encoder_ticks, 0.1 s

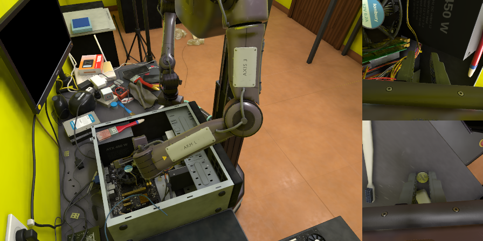R joints -5 32 -68 91 -14 -59 33, 160 -89 12, 0 0 -100, -76 65 0, 19. L joints 6 34 -29 71 -65 0 78, 361 131 105, -1 -74 -67, 0 -67 74, 24. Torso joints 933. Base. Camera 425 773 901, -24 -65 -72, -94 35 0
1992,2413,1279,3087,1893,1377,2423,19,2117,2433,1723,2857,1311,2049,2933,24,933,0,0,2048

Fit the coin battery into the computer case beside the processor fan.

1974,2423,1299,3120,1889,1358,2443,13,2124,2417,1711,2836,1322,2045,2922,24,933,0,0,2048
